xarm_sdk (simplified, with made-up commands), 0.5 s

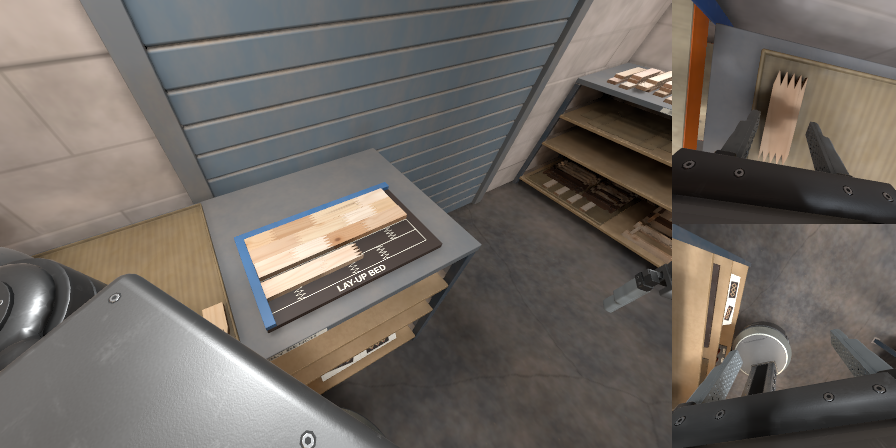R 506 -330 231, 0 0 -100, 0 -100 0, 110. L 24 937 81, 14 20 -97, 83 -56 0, 58. Base. Head 29 49. Camera 119 38 645, 58 32 -75, 48 -88 0
right.set_servo_cartesian([505.6, -329.7, 231.0, 180.0, 0.0, 0.0])
right.set_gripper_position(850)
left.set_servo_cartesian([23.6, 936.6, 81.0, -180.0, -14.0, 55.9])
left.set_gripper_position(447)
base.move(0.0, 0.0, 0.0)
head.move(28.8, 48.5)

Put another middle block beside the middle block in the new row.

right.set_servo_cartesian([505.3, -329.8, 231.1, 180.0, 0.0, 0.0])
left.set_servo_cartesian([0.4, 901.6, 46.3, -180.0, -14.1, 55.9])
